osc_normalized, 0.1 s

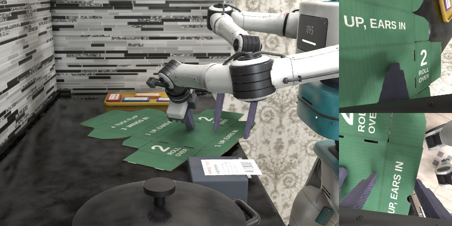R 327 -84 892, 12 -7 -99, -86 48 -14, 86. L 446 -144 887, -24 -61 -76, -30 -69 65, 0. Base. Camera 539 1078 1291, -2 -96 -28, -100 2 0

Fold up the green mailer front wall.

[0.015, -0.009, 0.051, 0.000, 0.000, 0.000, -0.32, 0.000, 0.000, 0.000, 0.000, 0.000, 0.000, 1.00, 0.000, 0.000, 0.000]
